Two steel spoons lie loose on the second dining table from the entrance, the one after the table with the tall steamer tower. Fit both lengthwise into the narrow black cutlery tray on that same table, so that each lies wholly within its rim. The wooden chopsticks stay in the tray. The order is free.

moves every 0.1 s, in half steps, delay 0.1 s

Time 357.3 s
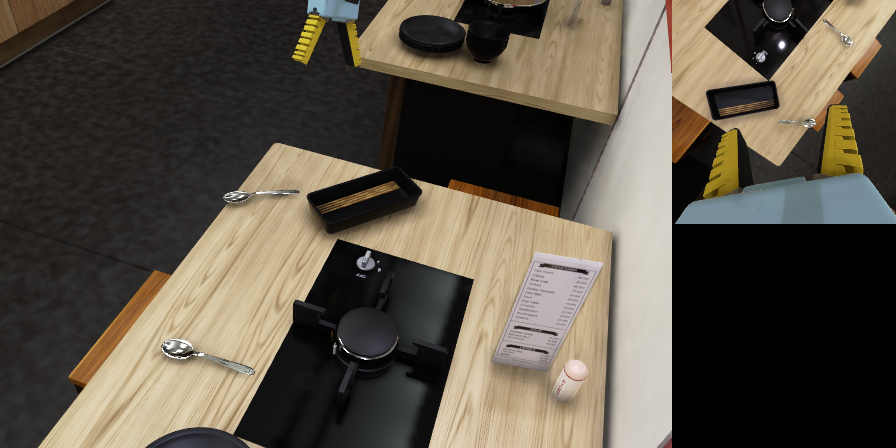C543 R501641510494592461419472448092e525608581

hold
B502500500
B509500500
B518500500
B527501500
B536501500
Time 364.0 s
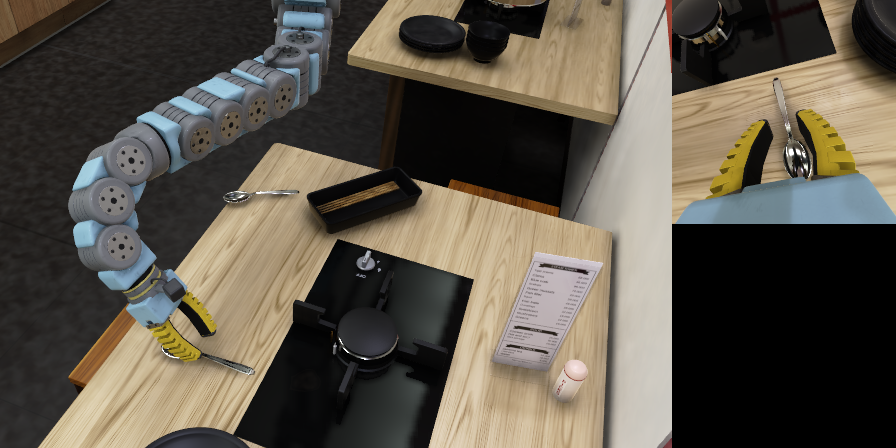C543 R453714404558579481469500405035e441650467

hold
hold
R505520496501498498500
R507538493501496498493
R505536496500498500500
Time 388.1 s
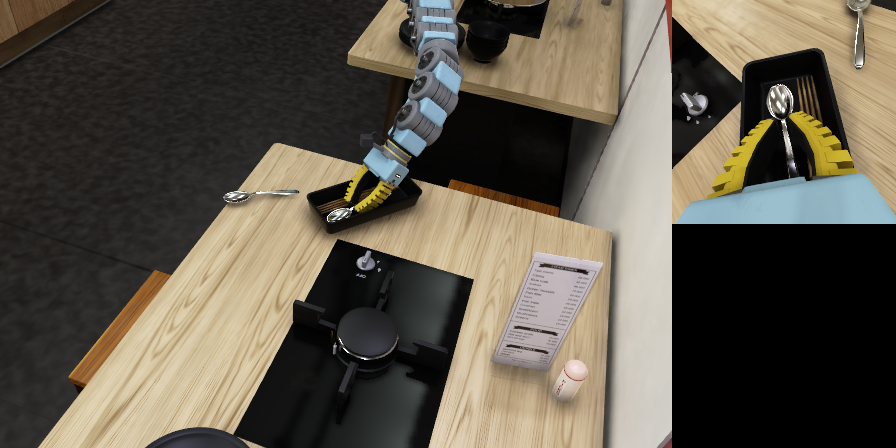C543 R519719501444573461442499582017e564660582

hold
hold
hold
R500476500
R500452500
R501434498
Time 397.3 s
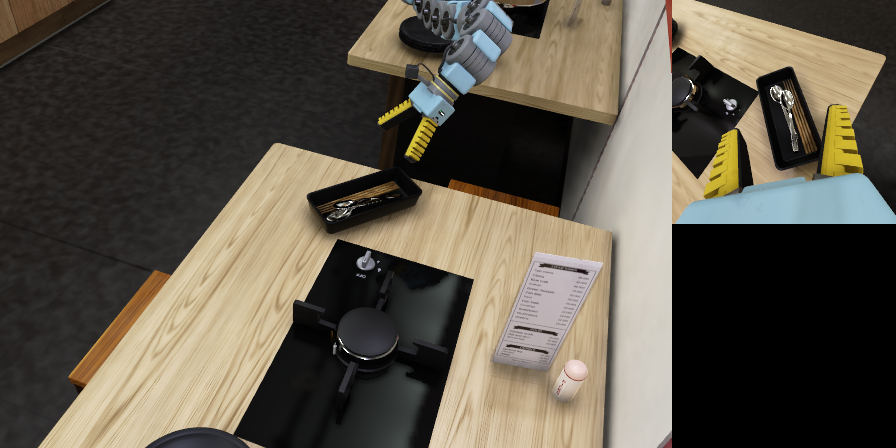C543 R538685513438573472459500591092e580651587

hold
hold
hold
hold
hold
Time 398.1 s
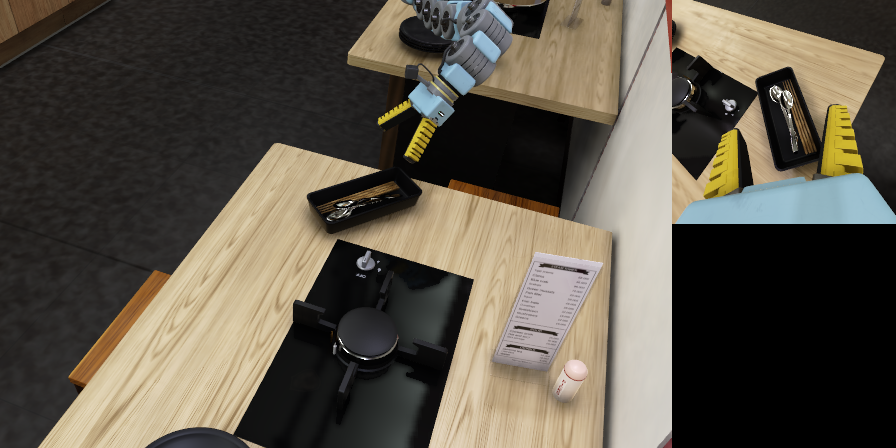C543 R538685513438573473459500591092e580650587

done
